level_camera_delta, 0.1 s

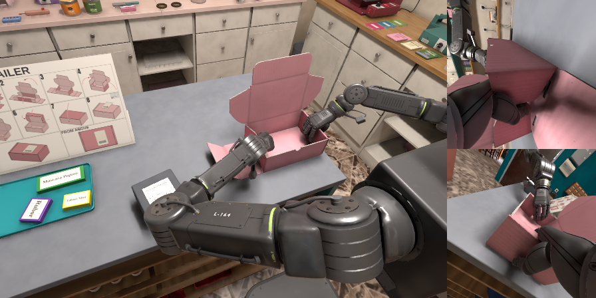R 360 657 653, -7 100 -2, -95 -7 -31, 3, tips 14 32 103, 23 47 103, 4 49 104, -10 50 102, -23 52 92. L 153 661 601, -24 74 63, -93 1 -37, 0, tips 13 -35 103, 17 -45 105, 3 -42 105, -11 -40 102, -23 -40 92. Base. Camera 685, 4 75 66, 100 -5 0

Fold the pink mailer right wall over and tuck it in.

R501496501498501507497t505538474i493483491m500494497r500496498l501497500 L499501500501500500500t507463474i498524487m501510494r502506496l500500499 B500500500
